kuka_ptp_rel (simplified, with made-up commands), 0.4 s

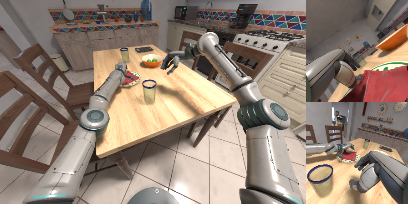R joints 101 34 105 56 -40 -81 23, 678 -96 174, -12 49 -86, 85 50 17, 39, tips 15 21 122, 21 75 123, 4 75 123, -13 76 120, -28 77 107. L joints 91 4 64 11 49 8 -117, 909 187 59, 72 1 -69, -69 -1 -72, 20, tips 15 -30 122, 21 -65 123, 4 -65 123, -13 -65 119, -28 -65 108. Torso joints 548. Camera 132 -3 439, 73 -3 -69, -4 -100 0

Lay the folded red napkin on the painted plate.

R: PTP_REL {A1 -0.06, A2 0.07, A3 -0.01, A4 0.13, A5 -0.05, A6 0.09, A7 -0.01}
R: GRIP(39.7)
L: PTP_REL {A1 0.69, A2 0.14, A3 0.49, A4 0.20, A5 3.77, A6 0.45, A7 -4.46}
L: GRIP(35.9)
L: SET_thumb({thumb_x -0.1, thumb_y 6.2, thumb_z -0.4})
L: SET_index({index_x 0.1, index_y -5.9, index_z -0.1})
L: SET_middle({middle_x -0.1, middle_y -6.2, middle_z 0.1})
L: SET_ring({ring_x 0.0, ring_y -7.1, ring_z 0.0})
L: SET_little({little_x 0.3, little_y -6.9, little_z -0.5})
